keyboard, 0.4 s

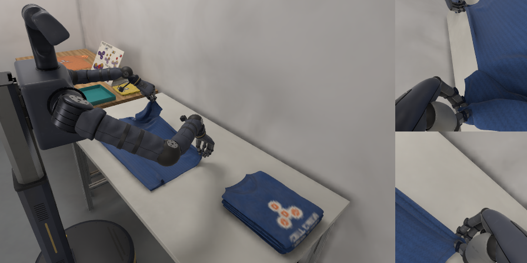R 52 813 1109, -16 98 -13, 74 20 64, 0, tips 18 47 121, 23 59 126, 4 55 124, -12 53 122, -28 54 109. L -251 716 1517, 26 86 44, -86 0 51, 0, tips 18 -44 122, 22 -57 125, 8 -53 123, -10 -43 56, -22 -42 51. Base. Camera 876, 2 52 85, 100 -5 0

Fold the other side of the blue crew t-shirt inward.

R> d13 f8 w12 k2 j2 L> d36 f36 w28 k1 e4
